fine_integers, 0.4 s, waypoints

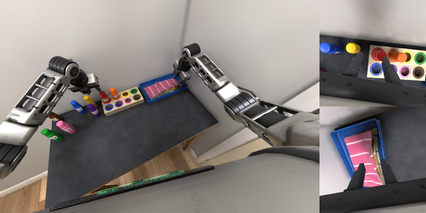R 580 -223 875, 28 7 -96, -93 -24 -29, 36. L 563 245 902, 39 6 -92, 15 -99 0, 46. Base. Head -12 55. Camera 111 -15 1314, 56 -12 -82, -21 -98 0
58025,-22302,87468,-22916,17763,-2698,3633,56252,24522,90240,-30390,-2241,-6224,4553,0,0,0,-2078,9600

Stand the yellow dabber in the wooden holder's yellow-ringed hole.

58026,-22316,87469,-22917,17768,-2704,3633,55435,30447,88259,-30409,-2253,-6178,4553,3,-2,-2,-2094,9596
